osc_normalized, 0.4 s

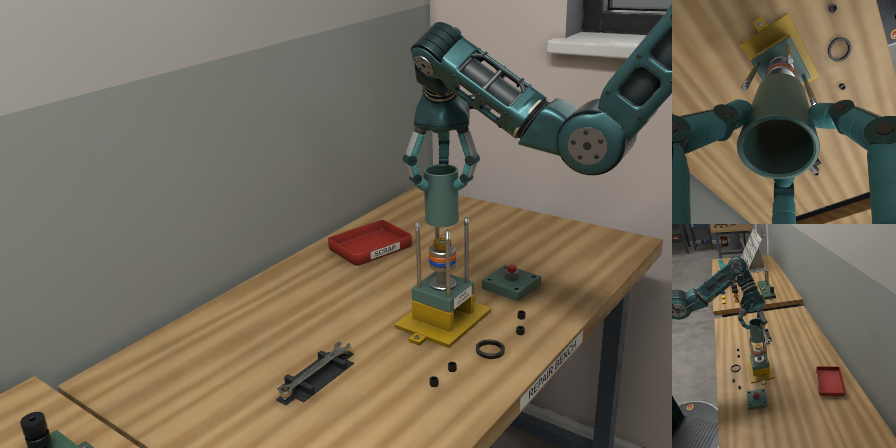R 482 217 286, -1 0 -100, -87 50 1, 51, tips 0 -37 152, 26 15 152, -31 18 152. Base. Camera -562 748 729, 87 -28 -41, -33 -94 -7

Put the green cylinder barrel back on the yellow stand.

[0.002, -0.007, -0.232, 0.000, 0.000, 0.000, 0.50, 0.000, 0.000, 0.000, 0.000, 0.000, 0.000, 0.000, 0.000, 0.000, 0.000, 0.000, 0.000]
